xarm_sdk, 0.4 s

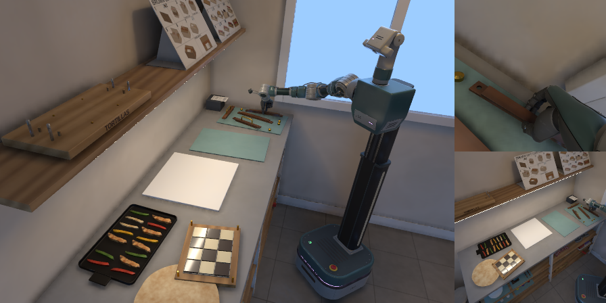R 129 -798 29, 0 1 -100, -74 -67 -1, 19, tips 15 30 124, 23 63 125, 6 64 125, -10 40 62, -21 40 56. Base. Camera 1324 946 1009, -39 -75 -53, -90 44 3
arm.set_servo_cartesian([129.0, -798.5, 28.6, -179.6, 0.2, -47.9])
arm.set_gripper_position(165)
arm.move_thumb(14.7, 30.0, 124.0)
arm.move_index(23.2, 63.3, 125.4)
arm.move_middle(5.9, 63.9, 124.6)
arm.move_ring(-9.6, 40.2, 62.3)
arm.move_little(-21.1, 39.6, 56.1)
base.move(0.0, 0.0, 0.0)

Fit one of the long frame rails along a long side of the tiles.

arm.set_servo_cartesian([154.2, -796.4, 58.0, -179.6, -0.2, -39.0])
arm.set_gripper_position(36)
arm.move_thumb(16.9, 52.5, 116.2)
arm.move_index(21.6, 50.1, 121.5)
arm.move_middle(5.9, 53.9, 121.1)
arm.move_ring(-9.6, 40.2, 58.3)
arm.move_little(-20.1, 40.6, 54.1)
base.move(0.1, 0.1, 0.0)
